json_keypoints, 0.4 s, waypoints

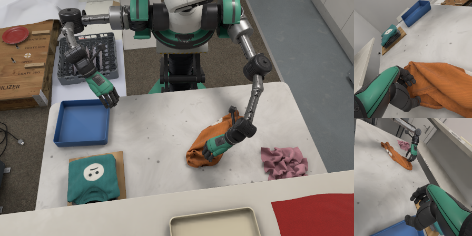R 484 -330 186, 0 0 -100, 65 76 0, 40, tips 15 20 124, 21 74 125, 4 74 125, -13 75 121, -28 77 109. L 673 107 46, -2 11 -99, -13 99 11, 35, tips 15 -22 124, 21 -72 125, 4 -72 125, -12 -72 122, -28 -75 109. Base. Camera 1158 -92 1093, -53 4 -85, 4 100 2
{"right": {"points": [483.3, -329.8, 306.2, 464.1, -352.3, 186.1, 503.0, -307.0, 186.2], "thumb": [15.1, 19.6, 124.2], "index": [21.2, 74.4, 125.4], "middle": [3.9, 74.4, 125.3], "ring": [-12.8, 75.1, 121.4], "little": [-27.6, 76.6, 109.3]}, "left": {"points": [675.4, 94.5, 165.2, 669.5, 134.8, 49.0, 676.7, 80.1, 42.9], "thumb": [14.9, -21.6, 124.3], "index": [20.9, -71.8, 125.3], "middle": [4.0, -72.2, 124.9], "ring": [-12.5, -72.4, 121.6], "little": [-27.7, -75.0, 109.4]}, "base": [0.0, 0.0, 0.000]}

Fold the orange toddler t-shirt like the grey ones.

{"right": {"points": [483.3, -329.7, 306.2, 464.1, -352.2, 186.1, 503.1, -306.9, 186.3], "thumb": [15.3, 19.4, 124.3], "little": [-27.6, 76.8, 109.3]}, "left": {"points": [674.3, 94.4, 141.1, 669.2, 134.4, 24.7, 676.6, 79.4, 18.9], "thumb": [14.9, -21.2, 124.1], "index": [20.8, -72.3, 125.4], "middle": [4.0, -72.7, 125.1], "ring": [-12.4, -72.0, 121.5], "little": [-27.4, -74.6, 109.4]}, "base": [0.0, -0.2, 0.000]}
